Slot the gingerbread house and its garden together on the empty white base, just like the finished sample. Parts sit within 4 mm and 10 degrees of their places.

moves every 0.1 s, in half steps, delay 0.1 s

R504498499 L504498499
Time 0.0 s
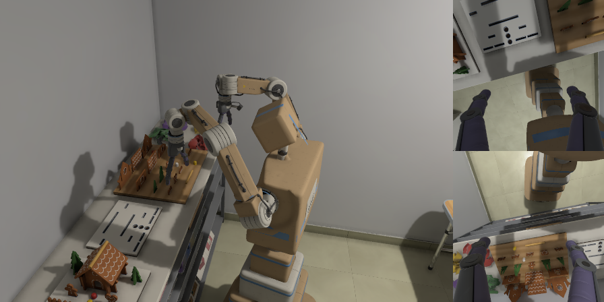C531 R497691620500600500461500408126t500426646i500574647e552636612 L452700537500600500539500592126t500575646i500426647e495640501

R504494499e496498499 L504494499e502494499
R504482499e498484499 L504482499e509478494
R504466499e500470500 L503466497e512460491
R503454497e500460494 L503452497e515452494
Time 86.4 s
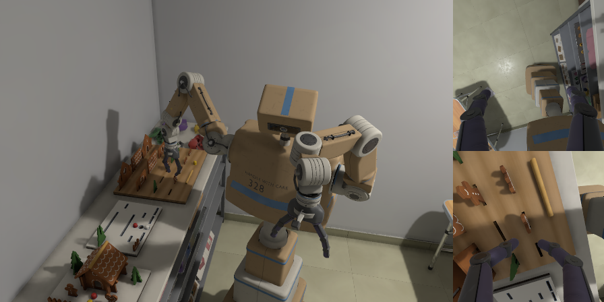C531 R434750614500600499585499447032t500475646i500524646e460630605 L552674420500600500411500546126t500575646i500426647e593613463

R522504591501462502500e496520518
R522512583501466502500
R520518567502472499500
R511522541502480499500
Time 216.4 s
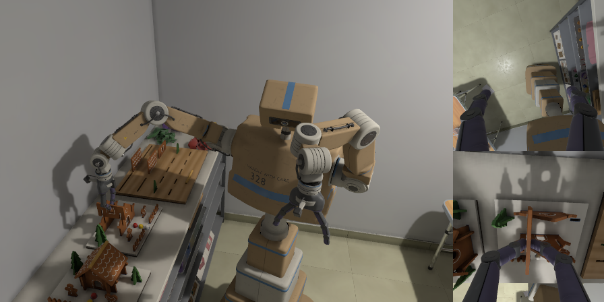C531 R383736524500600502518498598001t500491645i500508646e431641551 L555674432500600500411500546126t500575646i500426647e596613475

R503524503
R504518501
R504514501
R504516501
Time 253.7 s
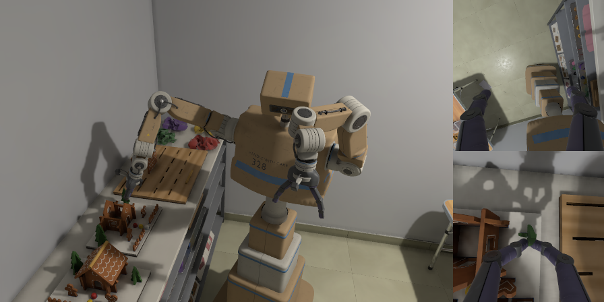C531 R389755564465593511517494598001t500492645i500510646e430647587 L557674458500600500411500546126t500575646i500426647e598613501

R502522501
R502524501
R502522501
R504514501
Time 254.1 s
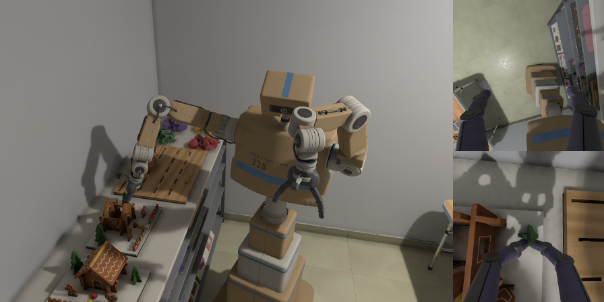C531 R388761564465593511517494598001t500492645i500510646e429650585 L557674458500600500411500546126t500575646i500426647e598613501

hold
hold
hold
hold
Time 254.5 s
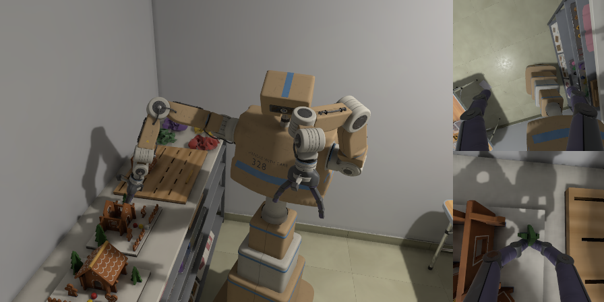C531 R389762564465593511517495598001t500492645i500510646e428652585 L557674458500600500411500546126t500575646i500426647e598613501

Rt500510495i500485493
Rt500504498i500494498
Rt500499500i500501500
Rt500497500i500503500
Rt500495500i500505500
Rt500483500i500515500
Rt500473500i500526500
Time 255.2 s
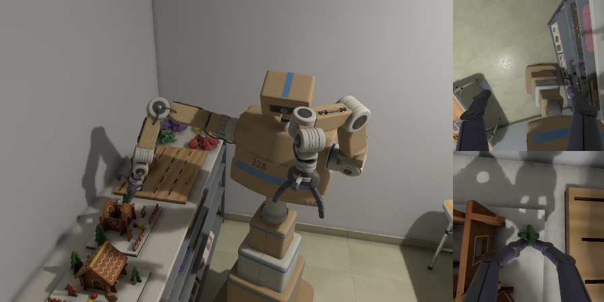C531 R389762564465593511517495598007t500489646i500513646e428652585 L557674458500600500411500546126t500575646i500426647e598613501

R502496499t500466500i500535500
Rt500463500i500539500
R502496501t500461499i500540500
Rt500467498
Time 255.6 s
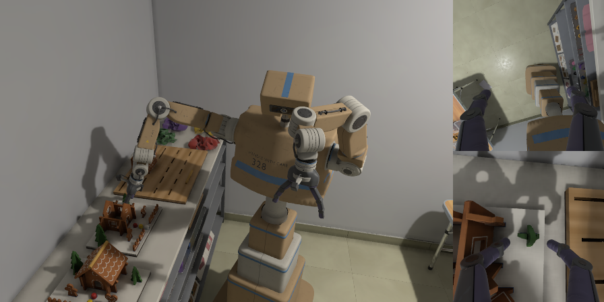C531 R389762564465593511517495598074t500455647i500546647e428652585 L557674458500600500411500546126t500575646i500426647e598613501

Rt500476496
Rt500486496
Rt500487495
hold
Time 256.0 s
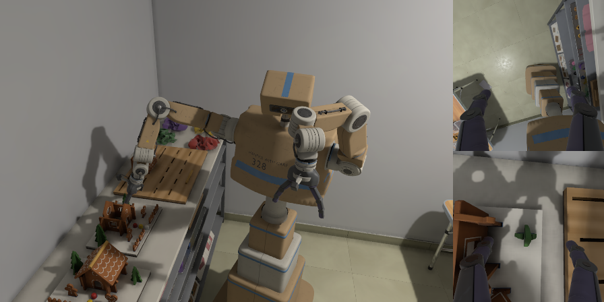C531 R389763565465593512518494598126t500429648i500574646e428652585 L557674459500600500411500546126t500575646i500426647e598613501

Rt500491496
hold
hold
R502494493
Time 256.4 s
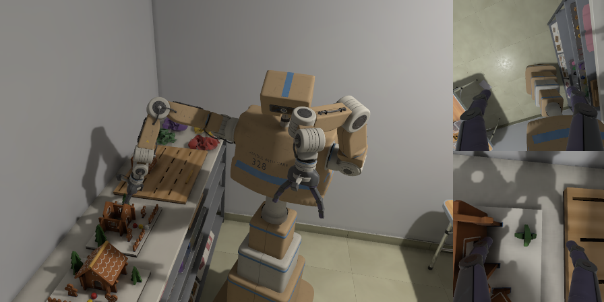C531 R389763565465593512518494598126t500429647i500574646e428652585 L557674458500600500411500546126t500575646i500426647e598613501

R502480493
R503462495
R501438496t500492497
R501422498
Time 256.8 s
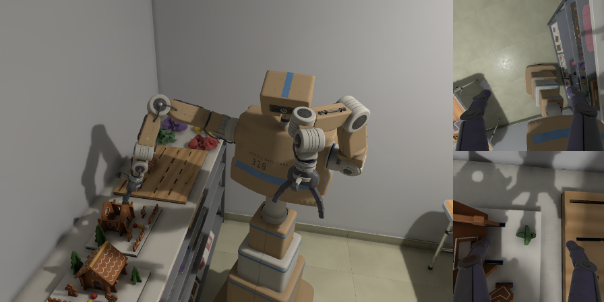C531 R389759565465593512518494598126t500427646i500574646e429649586 L557674458500600500411500546126t500575646i500426647e598613501

R503424510t500497499
R500436525t500499500
R495452553501500502500t500500501
R492464581499500502500t500502501
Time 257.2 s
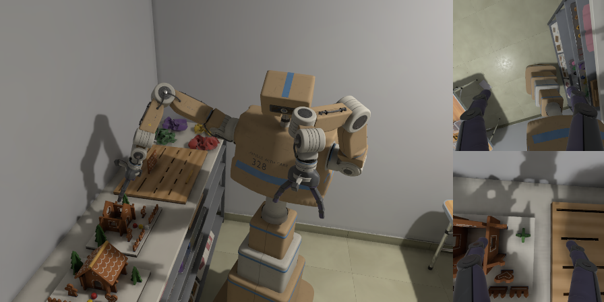C531 R388743568464593511517495598126t500422645i500574646e433640593 L557674458500600500411500546126t500575646i500426647e598613501

R493476599499500502500t500503501
R493484607
R492490610501500502500
R493494607501500504500e528490559
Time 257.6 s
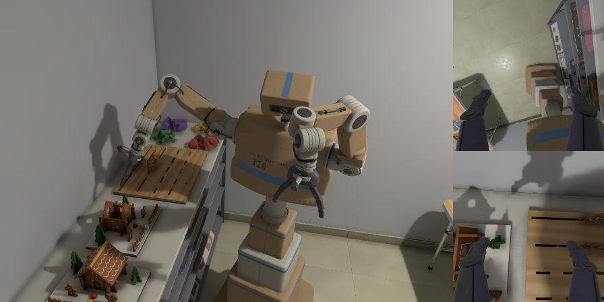C531 R385739590463593509517497599126t500425646i500574646e437637613 L557674459500600500411500546126t500575646i500426647e598613501

R491496608501500504500e530488550
R492496610499500502500e531492546
R492496610499500502500
R492498612499500504500
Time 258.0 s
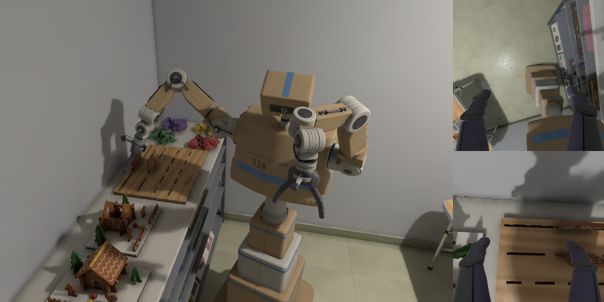C531 R383739613461592508516498599126t500425646i500574646e444635626 L557674458500600500411500546126t500575646i500426647e598613501

R492498610
R493500607
R492502602501500502500
R494506593499500504500
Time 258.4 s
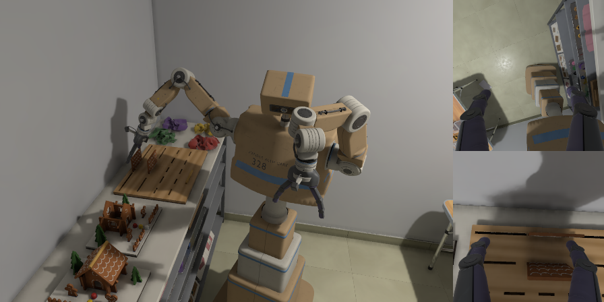C531 R380739634460591508516499599126t500425646i500574646e449636634 L557674458500600500411500546126t500575646i500426647e598613501

R496510571
R499512544
R501508520
R504500507
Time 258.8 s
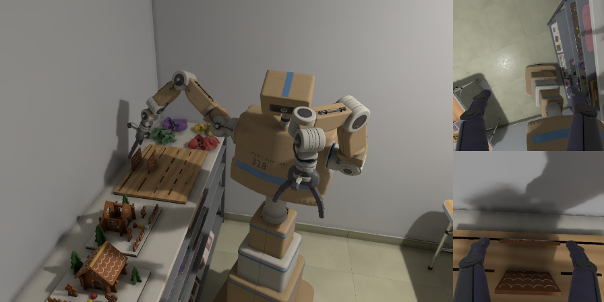C531 R378742650458591507516500599126t500425646i500574646e450640639 L557674459500600500411500546126t500575646i500426647e598613501

hold
hold
R502510501
R502524499
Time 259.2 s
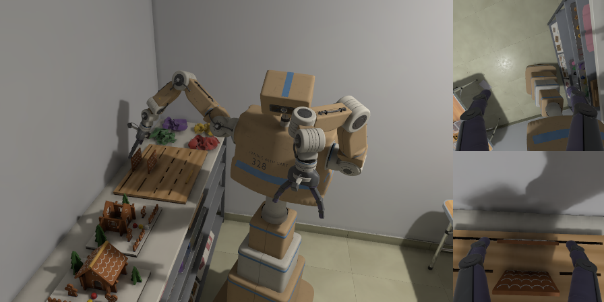C531 R379743651458591507516500599126t500425646i500574646e450640639 L557674458500600500411500546126t500575646i500426647e598613501

R502534499499500502500
R502536501
R504532501
R504522499
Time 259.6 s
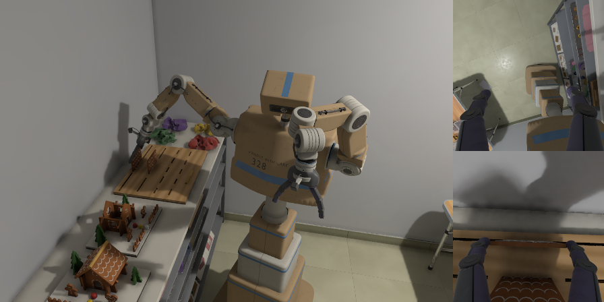C531 R378750650458590507516500599126t500425646i500574646e447645640 L557674458500600500411500546126t500575646i500426647e598613501

R504510499
hold
hold
hold
Rt500506500i500495500
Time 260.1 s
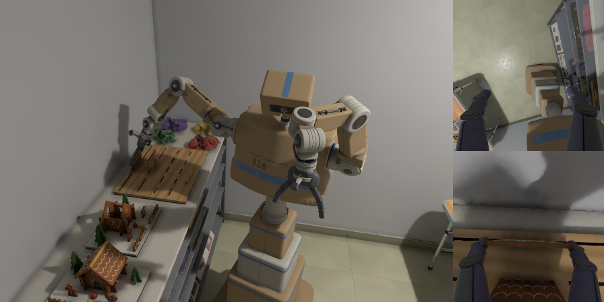C531 R379754650458590507516500599126t500425646i500574646e446647640 L557674458500600500411500546126t500575646i500426647e598613501

hold
Ri500495500
Rt500504500i500495500
R502496501t500503502i500494502
Rt500508503i500486504
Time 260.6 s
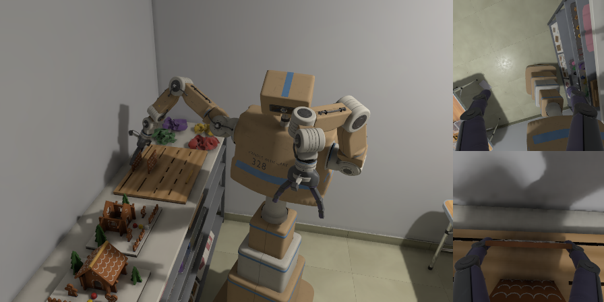C531 R379754650458590507516500599121t500431646i500569646e446647640 L557674458500600500411500546126t500575646i500426647e598613501

Rt500514504i500478505
Ri500478504
R502488501t500515502i500478503
R502470499500502500500t500514502
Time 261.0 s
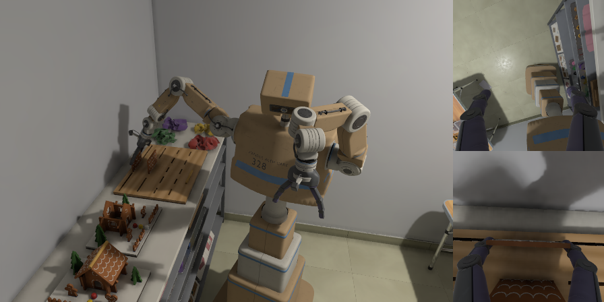C531 R379753650458590507516500599116t500433647i500566648e446647640 L557674458500600500411500546126t500575646i500426647e598613501

R503454487497508497500
R504444468492516494500
R504442443487524491500
R506450420485528490500
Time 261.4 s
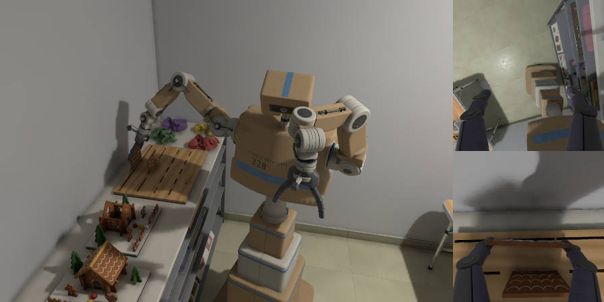C531 R379745647460591507523503597113t500435647i500564648e448641638 L557674458500600500411500546126t500575646i500426647e598613501

R504456406485532490500e492484477
R505462403484534488500
R505466403482532488500
R505468401482532488500
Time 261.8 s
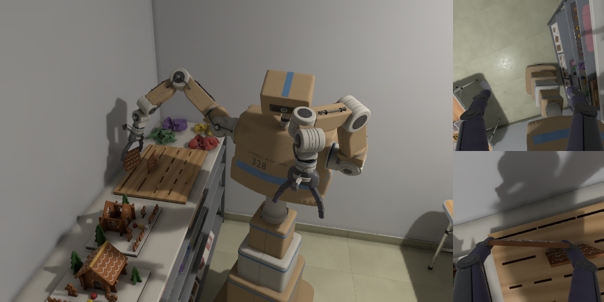C531 R380735624470595504548511587113t500435647i500564648e447637633 L557674458500600500411500546126t500575646i500426647e598613501

R505470401482532488500
R505470401482532488500
R506470399482532488500
R506470399482532488500
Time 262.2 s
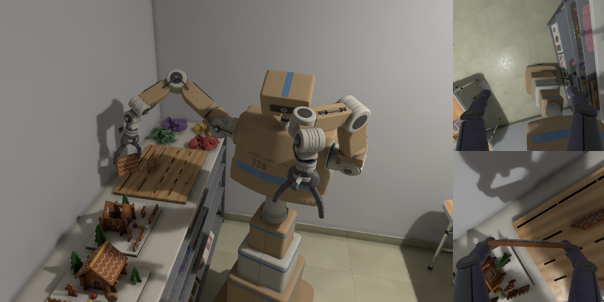C531 R380730605478597499567516573113t500435647i500564648e443636626 L557674458500600500411500546126t500575646i500426647e598613501

R507470401483532490500
R505470403483530490500
R507470401482532488500
R507470401482532488500
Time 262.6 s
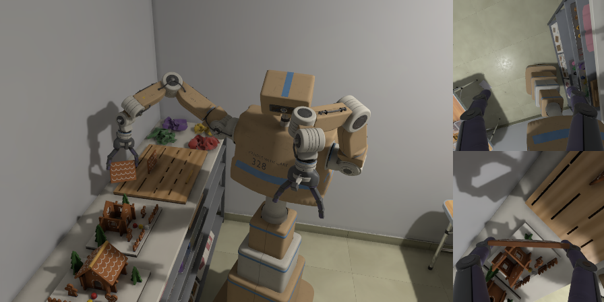C531 R382723580486599490586517549113t500435647i500564648e438637617 L557674458500600500411500546126t500575646i500426647e598613501

R505470401483530490500
R505472403483530490500
R507478401483532490500
R506486399481532491500
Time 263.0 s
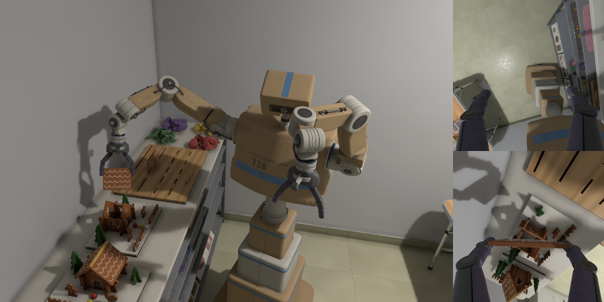C531 R383718557491598482596513524113t500435647i500564648e435637605 L557674458500600500411500546126t500575646i500426647e598613501

R506504405481532491500
R507528411482532488500
R506548430483530490500
R503564456483528492500
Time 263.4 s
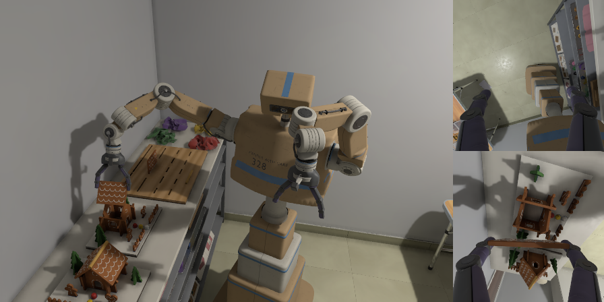C531 R384720538494596473600507502113t500435647i500564648e432642595 L557674458500600500411500546126t500575646i500426647e598613501

R502564477486522493500
R502550493489516497500
R504528499491510498500
hold
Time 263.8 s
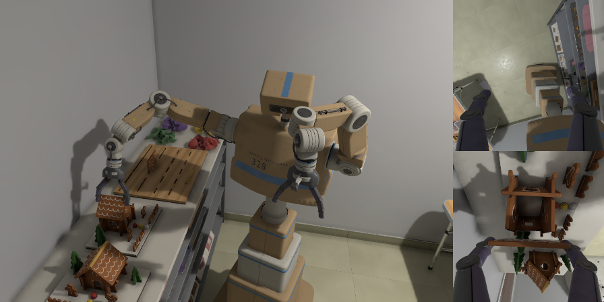C531 R384735531494593465599500483113t500435647i500564648e428651595 L557674458500600500411500546126t500575646i500426647e598613501

hold
hold
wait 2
R503496503
hold
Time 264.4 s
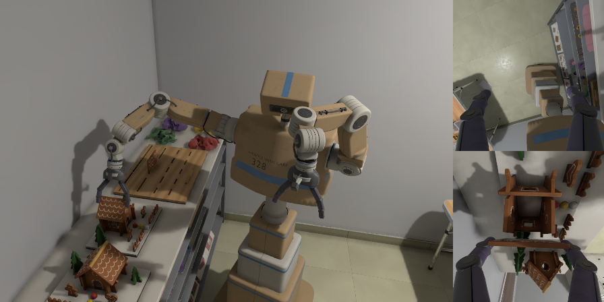C531 R384736531494593464598500482113t500435647i500564648e427652596 L557674458500600500411500546126t500575646i500426647e598613501

hold
R505496503
hold
hold
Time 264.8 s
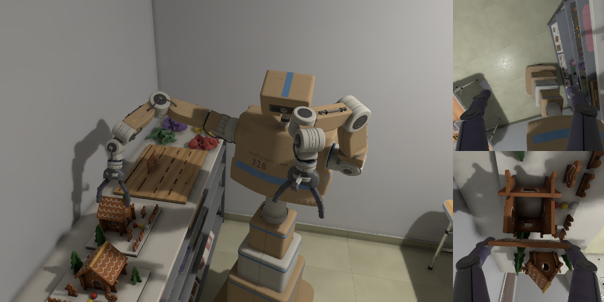C531 R384736531494593464598500482113t500435647i500564648e427652596 L557674458500600500411500546126t500575646i500426647e598613501

R502502499501500502500
R501510498
R503514497
R504512501
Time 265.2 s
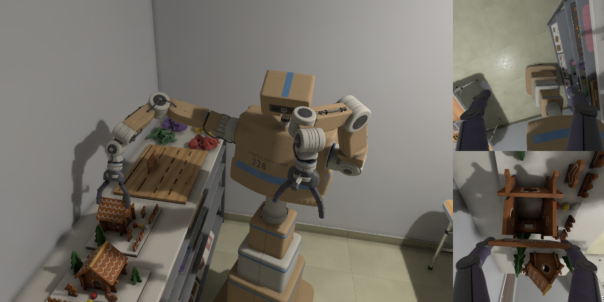C531 R384737531493593464598500482113t500435647i500564648e427653595 L557674458500600500411500546126t500575646i500426647e598613501

R503510503
R503508503
R504504501
R504500501
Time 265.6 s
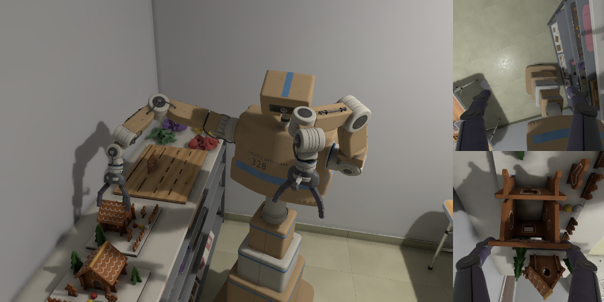C531 R384741531493593464598501482113t500435647i500564648e426654595 L557674458500600500411500546126t500575646i500426647e598613501

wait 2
Rt500509502i500486502
Rt500503501i500495501
Rt500499500i500501500
Rt500497500i500503500
Rt500495500i500504501
Rt500493500i500506500
Rt500493499i500505500
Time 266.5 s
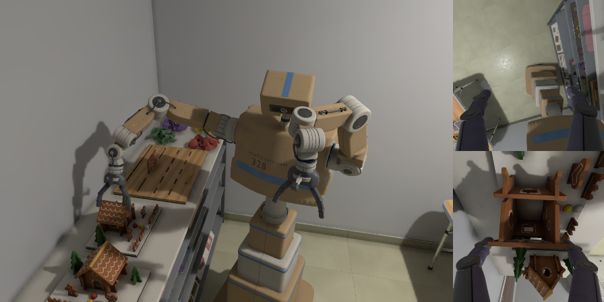C531 R384741531493593464598501482121t500431647i500569647e426654595 L557674458500600500411500546126t500575646i500426647e598613501

Rt500496499i500503499
Rt500500499
Rt500501500
R504492501
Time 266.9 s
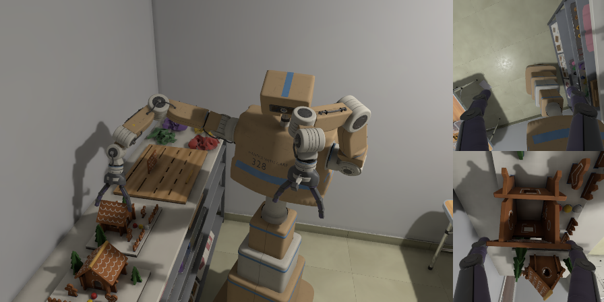C531 R384741531493593464598501482126t500425646i500573647e426654595 L557674458500600500411500546126t500575646i500426647e598613501

R502478501
R502460501i500501500
R504444507500502500500
R506436515501506502500
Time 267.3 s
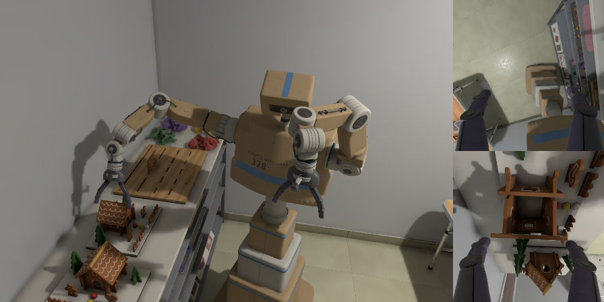C531 R384736531493593464598501482126t500426646i500574647e427652596 L557674458500600500411500546126t500575646i500426647e598613501

R507444544501514502500
R507460573500522500500
R507472597500526500500
R507484606500526500500e509540589
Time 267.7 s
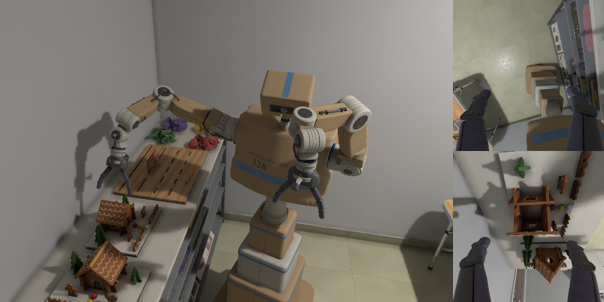C531 R384725543487593464595502470126t500426646i500574647e429649607 L557674458500600500411500546126t500575646i500426647e598613501

R509490587502522499500e506554569
R510494568502518499500e504550547
R508496560502514499500e511528541
R509498564502514501500e524492543
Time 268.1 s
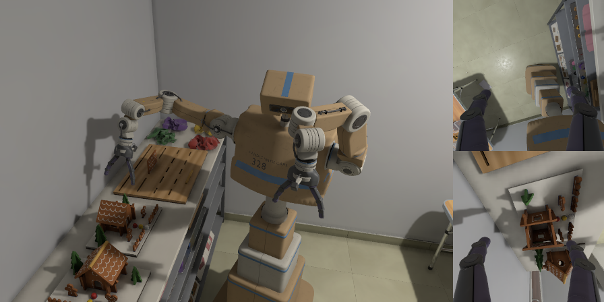C531 R384723560482592466590501456126t500426646i500574647e431660624 L557674458500600500411500546126t500575646i500426647e598613501

R512496584502520501500e539468554
R512496600502526499500e552462563
R510498609500528500500
R509500611500528500500
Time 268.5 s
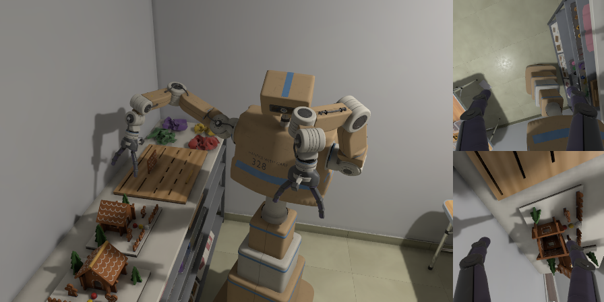C531 R386723579476592470581502441126t500426646i500574647e439655636 L557674458500600500411500546126t500575646i500426647e598613501

R510500609500528500500
R510500609500528500500
R508502601500526500500
R507504589500522500500
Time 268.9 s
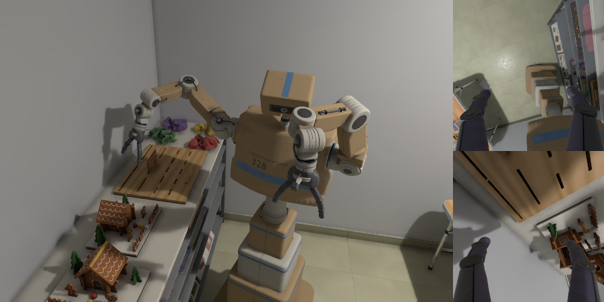C531 R387724603470592475567501426126t500426646i500574647e453651648 L557674458500600500411500546126t500575646i500426647e598613501

R505508567501516502500
R505512542501512502500
R505508519
R503500505
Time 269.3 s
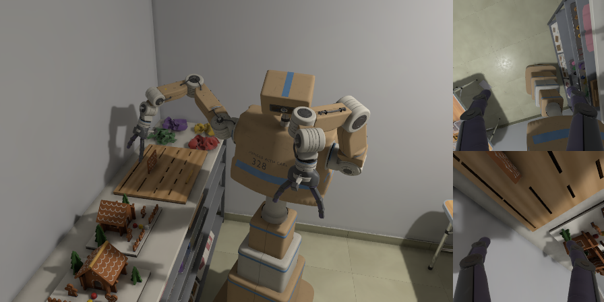C531 R387727616467592478558502418126t500426646i500574647e459651653 L557674458500600500411500546126t500575646i500426647e598613501

hold
hold
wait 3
R504496499
hold
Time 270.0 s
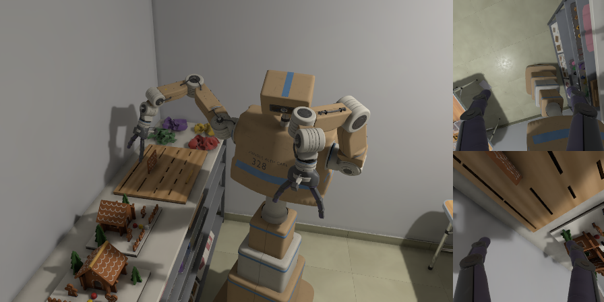C531 R387727616467592478558502418126t500426646i500574647e460651654 L557674458500600500411500546126t500575646i500426647e598613501

R502496499
hold
hold
B502502500
B508507500
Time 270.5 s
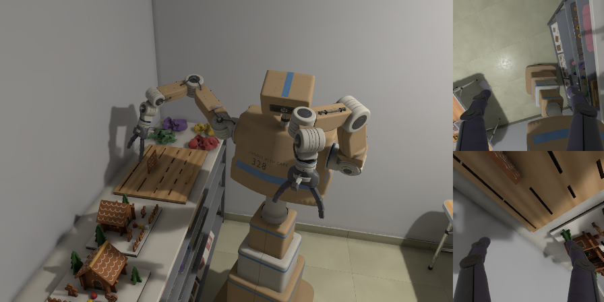C531 R387727615467592478558502418126t500426646i500574647e459651654 L557674458500600500411500546126t500575646i500426647e598613501

B518514500
B527521500
B533527500
B539532500
